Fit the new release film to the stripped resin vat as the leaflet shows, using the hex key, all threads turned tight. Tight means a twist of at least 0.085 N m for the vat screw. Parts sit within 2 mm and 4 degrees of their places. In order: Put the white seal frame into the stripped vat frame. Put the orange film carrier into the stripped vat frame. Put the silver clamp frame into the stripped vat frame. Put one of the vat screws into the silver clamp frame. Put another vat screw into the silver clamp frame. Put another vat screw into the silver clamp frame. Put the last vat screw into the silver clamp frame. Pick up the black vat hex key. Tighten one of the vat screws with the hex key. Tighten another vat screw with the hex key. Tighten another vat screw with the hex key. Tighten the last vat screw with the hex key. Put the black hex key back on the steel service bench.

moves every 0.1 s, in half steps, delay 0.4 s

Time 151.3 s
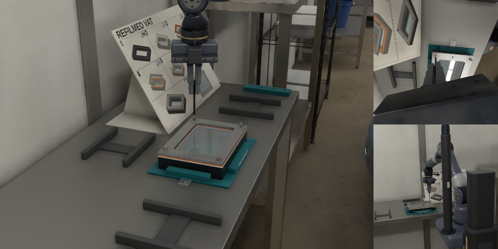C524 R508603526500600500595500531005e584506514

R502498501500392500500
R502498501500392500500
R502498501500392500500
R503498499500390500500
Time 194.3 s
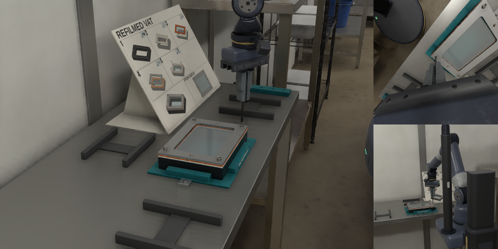C524 R538603514500600500422500438005e605491508

R500508500
R502512501
R502512501500508500500
R501508503500546500500
R502502501500586500500
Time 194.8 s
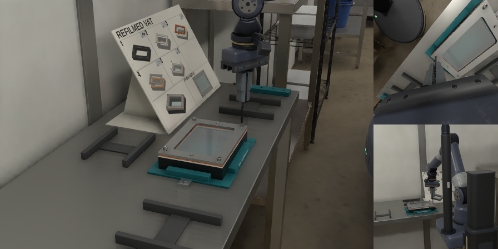C524 R538604514500600500422500438005e604492508

R502502501500604500500
R502502501500606500500
R502502501498608499500
R502502501498610499500
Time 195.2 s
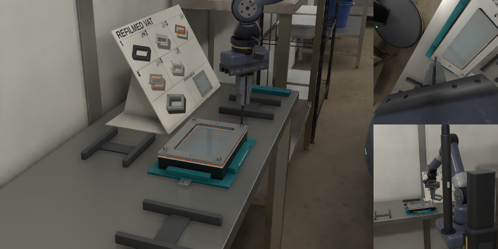C524 R538605514500600500405500467005e603492508

R502502501500612500500
R502502501500610500500
R502502501498608499500
R502502501498608499500
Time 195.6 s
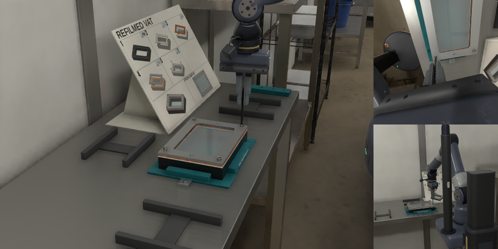C524 R538605514500600500417500555005e603492508

R502502501500608500500
R502502501500608500500
R502502501498608499500
R502502501498610499500
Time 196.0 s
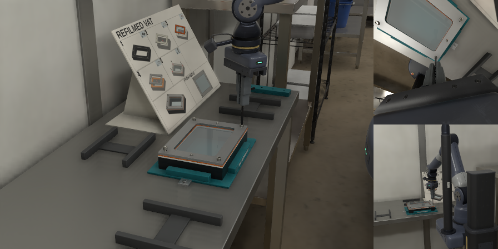C524 R538605514500600500473500596005e603492508

R502502501500610500500
R503502499500610500500
R502502501500608500500
R502502501498608499500
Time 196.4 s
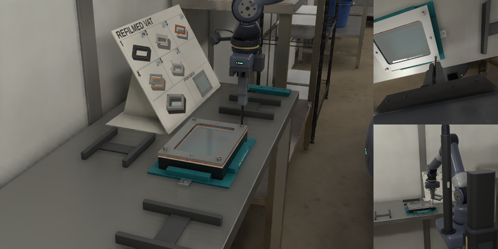C524 R538605514500600500551500586005e603492508

R502502501498610499500
R502502501500610500500
R503502499500608500500
R502502501499610502500
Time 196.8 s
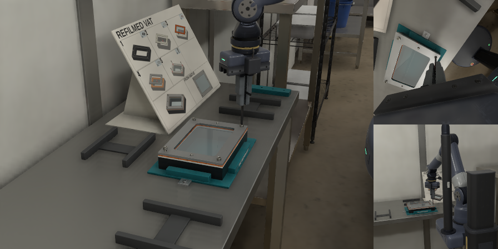C524 R538605514500600500598500522005e603492508

R502502501499608502500
R502502501498608499500
R502502501498608499500
R502502501500602500500
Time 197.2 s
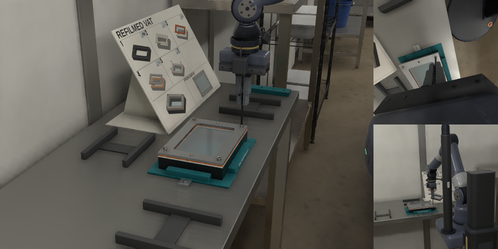C524 R538605514500600500582500443005e603492508

R502502501500564500500
R502502501500524500500
hold
R502502501500500500500
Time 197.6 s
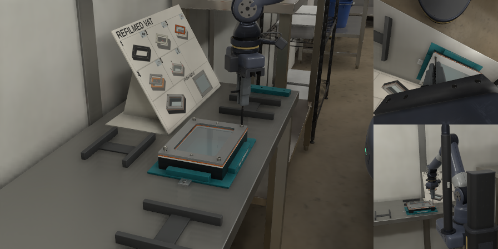C524 R538605514500600500511500401005e603492508

R502500501500498500500
R502490501500488500500
R502480501500472500500
R502484501500440500500
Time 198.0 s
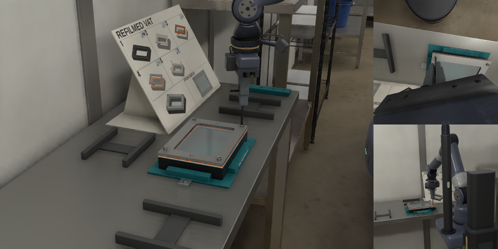C524 R538605514500600500506500400005e603492508

R502494501500408500500
R502498501500394500500
R502498501500392500500
R502500501500392500500
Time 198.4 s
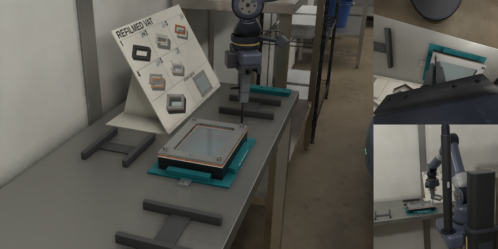C524 R538603514500600500540500408005e605492508

R502500501500390500500
R502498501500392500500
R502498501500390500500
R502498501500390500500
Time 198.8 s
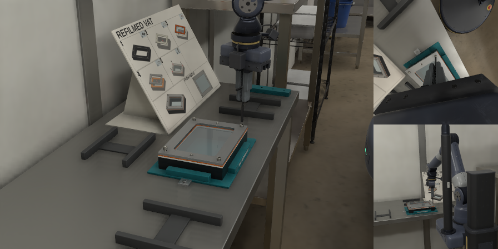C524 R538603514500600500590500457005e605492508

R502500501500390500500
R502500501500392500500
R502500501500392500500
R501498503500390500500
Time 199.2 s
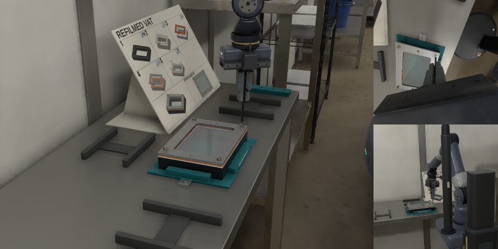C524 R538603514500600500593500538005e605492508

R501498503502392501500
R502498501502392501500
R502500501500390500500
R502500501500390500500
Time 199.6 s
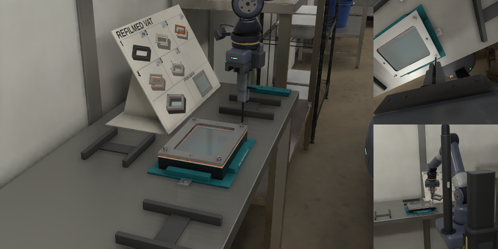C524 R538603514500600500535500594005e605492508

R502498501500392500500
R502498501500390500500
R501498503500392500500
R501500503500390500500
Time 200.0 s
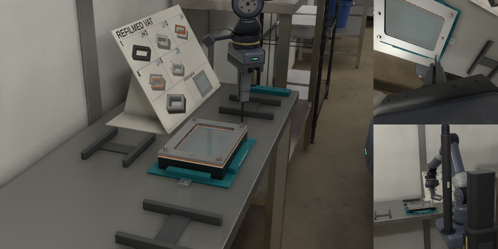C524 R538603514500600500446500584005e605492508

R502500501502390501500
R502498501501390503500
R502498501500394500500
R502498501500416500500
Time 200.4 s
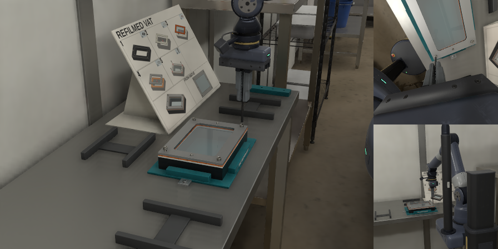C524 R538603515501600500404501528005e605492508

R500500500500442500500
R502498501500464500500
R502500501500478500500
R502498501500490500500
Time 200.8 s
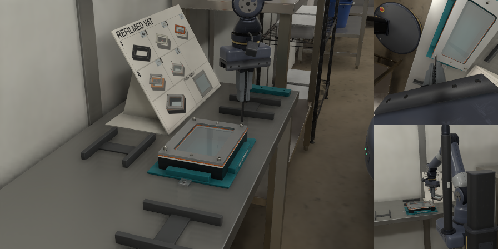C524 R538603514500600500411500455005e605492508

R502498501500496500500
hold
hold
R502504501
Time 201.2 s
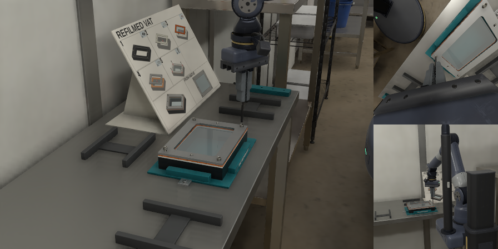C524 R538603514500600500421500438005e605492508

R502510501
R502514501
R501512503500508500500
R502506501500544500500
R502502501500584500500
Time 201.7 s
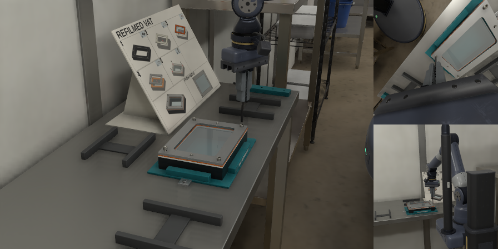C524 R538603514500600500422500438005e604492508

R502502501500602500500
R502502501498606499500
R502502501500606500500
R502502501500604500500
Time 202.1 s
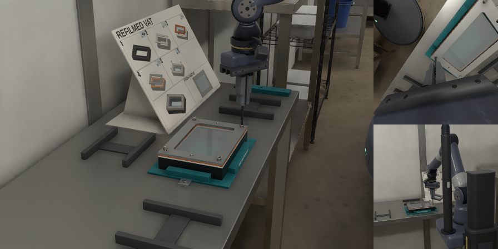C524 R538605514500600500410500457005e603492508

R502502501500606500500
R502502501498606499500
R502502501498606499500
R504502501500606500500
